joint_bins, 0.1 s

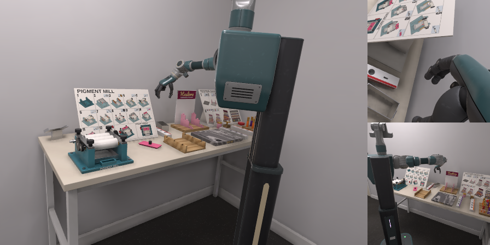R joints 62 95 -72 63 130 -60 -81, 408 -664 1024, 10 -18 -98, 84 55 -2, 64, tips 14 7 124, 24 86 125, 6 86 125, -10 40 66, -21 39 59. Torso joints 755. Base. Camera 128 768 1213, 9 -97 -24, -99 -12 9

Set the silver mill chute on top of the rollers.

123 124 120 124 140 136 117 168 128 128 128 128 128 128 128 128 128 128 128 128 128 128 128 128 128 128 128
